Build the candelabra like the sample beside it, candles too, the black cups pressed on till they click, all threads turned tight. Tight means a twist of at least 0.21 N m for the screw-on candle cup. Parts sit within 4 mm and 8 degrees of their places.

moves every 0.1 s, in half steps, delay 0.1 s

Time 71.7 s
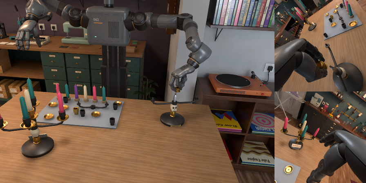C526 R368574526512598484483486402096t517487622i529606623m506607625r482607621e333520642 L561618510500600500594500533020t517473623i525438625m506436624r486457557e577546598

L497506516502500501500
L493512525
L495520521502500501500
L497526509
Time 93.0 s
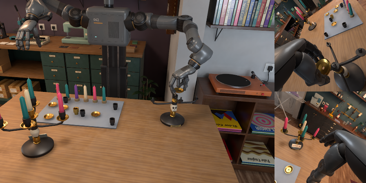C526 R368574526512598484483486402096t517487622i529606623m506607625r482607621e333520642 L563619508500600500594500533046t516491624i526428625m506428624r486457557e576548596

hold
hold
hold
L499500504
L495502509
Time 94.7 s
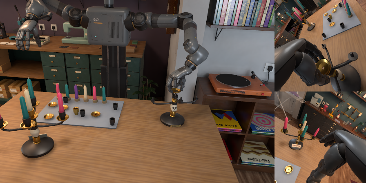C526 R368574526512598484483486402096t517487622i529606623m506607625r482607621e333520642 L560622513500600498594501534046t516491624i526428625m506428624r486457557e578545601

L500506500
L500506500
L500506500
L500508500
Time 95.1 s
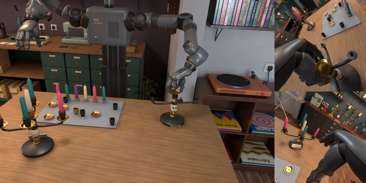C526 R368574526512598484483486402096t517487622i529606623m506607625r482607621e333520642 L560624513500600498594501534046t516491624i526428625m506428624r486457557e578546601

L500510500
L500510500t500491499
L500510500
L500510500
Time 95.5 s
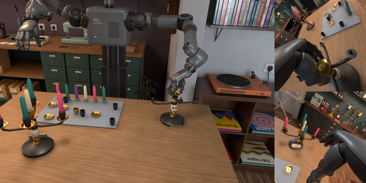C526 R368574526512598484483486402096t517487622i529606623m506607625r482607621e333520642 L560626513500600498594501534046t516491623i526428625m506428624r486457557e578547601

hold
hold
hold
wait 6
Le502514505
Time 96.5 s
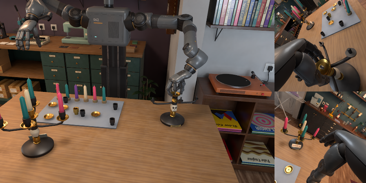C526 R368574526512598484483486402096t517487622i529606623m506607625r482607621e333520642 L560627513500600498594501534046t516491623i526428625m506428624r486457557e578548600

Le505526510
Le505532515
Le504532514
L500500500e502538513
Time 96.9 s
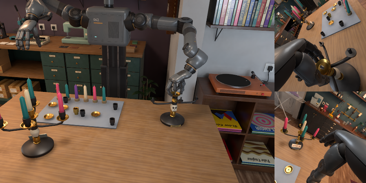C526 R368574526512598484483486402096t517487622i529606623m506607625r482607621e333520642 L560627513500600498594501534046t516491623i526428625m506428624r486457557e578552602

Le500538511
Le499540510
L500498500
hold
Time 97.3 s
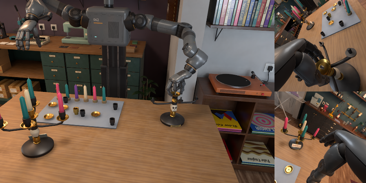C526 R368574526512598484483486402096t517487622i529606623m506607625r482607621e333520642 L559627513500600498594501533046t516491623i526428625m506428624r486457557e578560604

hold
L500500500t501491500
Lt500496500i500502500m500502500
L500502500t500501500i500499500m500499500
L500500500
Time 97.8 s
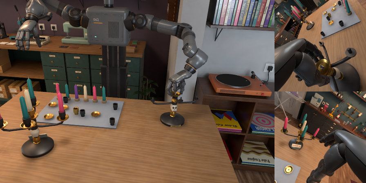C526 R368574526512598484483486402096t517487622i529606623m506607625r482607621e333520642 L559627513500600498594501533047t516492623i526428625m506427625r486457557e578561605

L500496500t500501500i500498500m500498500
L493484502t500502500i500498500m500498500
L480474502t500503500i500497500m500497500
L453478500t501504500i501490500m500490500r500501504
L427488502t501501500r500501505
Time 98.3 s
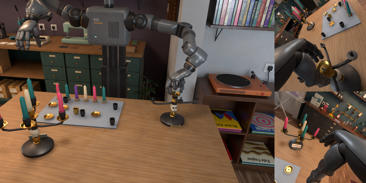C526 R368574526512598484483486402096t517487622i529606623m506607625r482607621e333520642 L558624513500600498594501534052t516494623i526425625m506425625r486457557e579560605

L406500503500498500500t501498500r500501505
L397508502t500495500r500501505
L394512501500498500500r500501504
L394516501500498500500r500501503
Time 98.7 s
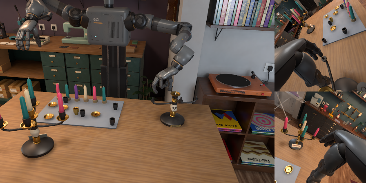C526 R368574526512598484483486402096t517487622i529606623m506607625r482607621e333520642 L539624513500600498594500534061t517493623i527416625m506416625r487459563e578560605

L394516501500498500500
L394516501500498500500r500500501
L396518501500498500500
L394520501499498502500
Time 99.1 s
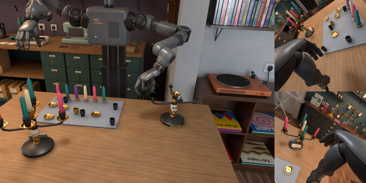C526 R368574526511598484483486402096t517487622i529606623m506607625r482607621e333520642 L516627513501600499593500536058t516491623i527416625m506416625r487460566e576566599

L396520501499498502500
L394520501500498500500
L396522501500496500500
L396522501
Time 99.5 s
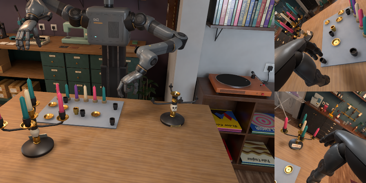C526 R368574526511598484483486402096t517487622i529606623m506607625r482607621e333520642 L493632513501600499593500537058t516491623i527416625m506416625r487460566e569575591

L396522501499498502500
L396522501
L397524502500498500500
L396524501500496500500
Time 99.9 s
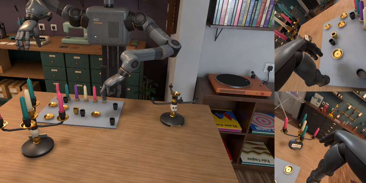C526 R368574526511598484483486402096t517487622i529606623m506607625r482607621e333520642 L470637513500600500592500539058t516491623i527416625m506416625r487460566e558585582

L396524501
L396526501
L398526500499498502500
L400526501
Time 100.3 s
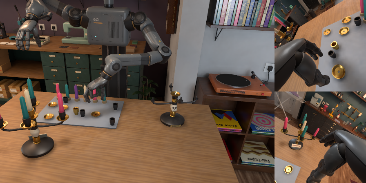C526 R368574526511598484483486402096t517487622i529606623m506607625r482607621e333520642 L448642513501600500592499540058t516491623i527416625m506416625r487460566e542593574

L411526500500498500500
L423524501
L445520500
L463518502
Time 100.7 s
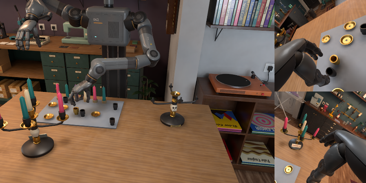C526 R368574526512598484483486402096t517487622i529606623m506607625r482607621e333520642 L426648513501600501591499541058t516491623i527416625m506416625r487460566e523597569

L483512500
L496504501
hold
hold
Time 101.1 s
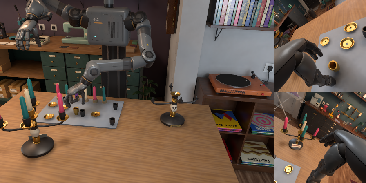C526 R368574526512598484483486402096t517487622i529606623m506607625r482607621e333520642 L423650513501600500591499541058t516491623i527416625m506416625r487460566e520598569

L495516507t500496500i500503500m500503500
L491532514t500494500i500505500m500505500
L490538516m500505500
L491536514t500495500i500505500m500505500
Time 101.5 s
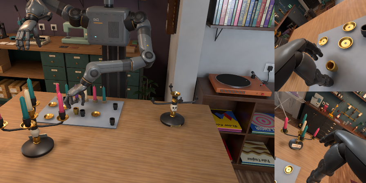C526 R368574526512598484483486402096t517487622i529606623m506607625r482607621e333520642 L422655515500600500591500541051t517487623i527420625m506419625r487460566e519600571

L495532513t500496500i500505500m500505500
L496526511t500496500i500505500m500505500
L496518505t500497500i500505500m500505500
L497512503t500497500i500505500m500505500
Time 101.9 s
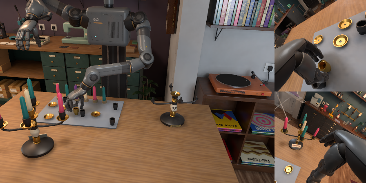C526 R368574526512598484483486402096t517487622i529606623m506607625r482607621e333520642 L420661517500600500591500541040t517482623i526426625m506426625r487460566e518602572

L499506502500498500500t500497500i500505500m500505500
Lt500496500i500505500m500505500
Li500505500m500505500
Lt500496500i500505500m500505500
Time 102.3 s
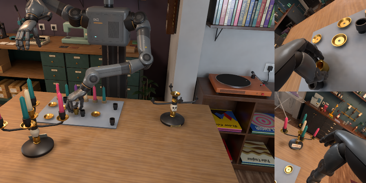C526 R368574526512598484483486402096t517487622i529606623m506607625r482607621e333520642 L420662517500600500591500542031t517479623i526431625m506431625r487460566e517603573

Lt500496500i499505500m500505500
Lt500501500i500501500m500501500
Lt501494499i500503499m500502499
Lt501487498i500505498m500504498r500500497
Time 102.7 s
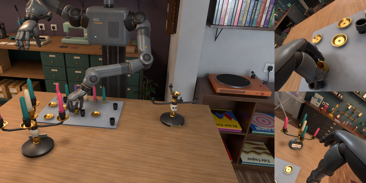C526 R368574526512598484483486402096t517487622i529606623m506607625r482607621e333520642 L420662517500600500591500542027t516478624i525434625m506435625r487460566e518603573

L500498500t502483496i499508497m500507497
L500492500r500500497
L502476501t501484496i499509498m500508497r500500497e510490491
L506460500r500500497
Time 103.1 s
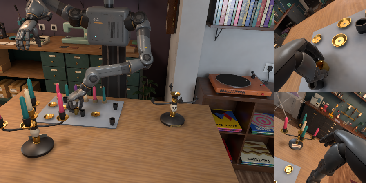C526 R368574526512598484483486402096t517487622i529606623m506607625r482607621e333520642 L420662517500600500591500542024t517476623i525435624m506436624r487459563e518603573

L526446499i499510498r500500497
L549438498500498500500
L574440494500494500500r500499497
L591446496500494500500
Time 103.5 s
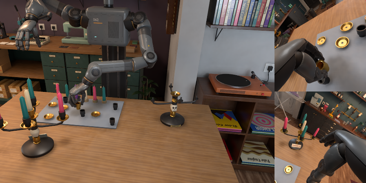C526 R368574526512598484483486402096t517487622i529606623m506607625r482607621e333520642 L425651517500600500590500543024t517476623i525435625m506436624r487459560e525599571

L599454495500494500500
L600458493502494501500r500499499
L602462494502492501500
L604464494501492498500
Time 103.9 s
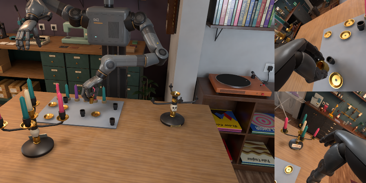C526 R368574526512598484483486402096t517487622i529606623m506607625r482607621e333520642 L446641516500600500588500547024t517476623i525435625m506436624r487458557e542595576

L604468494501492498500
L605470492500492500500
L604472494500494500500
L606472495501492498500e563444539
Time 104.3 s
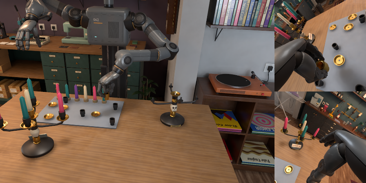C526 R368574526512598484483486402096t517487622i529606623m506607625r482607621e333520642 L468634515500600499585501553024t517476623i525435625m506436624r486458557e558587584

L606472495503492499500
L604474494502492501500
L605474492500492500500
L606476493501492498500
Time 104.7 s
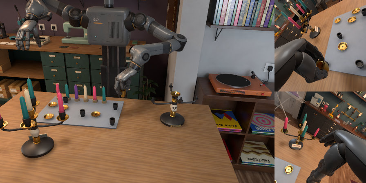C526 R368574526512598484483486402096t517487622i529606623m506607625r482607621e333520642 L494627514499600500581501558024t517476623i525435625m506436624r486458557e573572596

L606478495501492498500
L604478494500492500500
L604478494500492500500
L606478493500492500500
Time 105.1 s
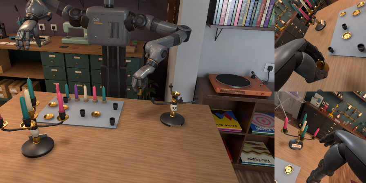C526 R368574526512598484483486402096t517487622i529606623m506607625r482607621e333520642 L514623513500600500578500562024t517476623i525435625m506436624r486458557e578563603

L606478493501492498500
L606478495503494499500e507458522
Re499498502 L606480495502494501500e504464518
L604482494500494500500
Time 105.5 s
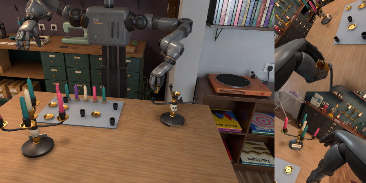C526 R368574526512598484483486402096t517487622i529606623m506607625r482607621e333520642 L537618511500600500575500566024t517476623i525435625m506436624r486458557e580553610

L592486497501494498500
L580488496501494498500
L562494499
L542498502500498500500
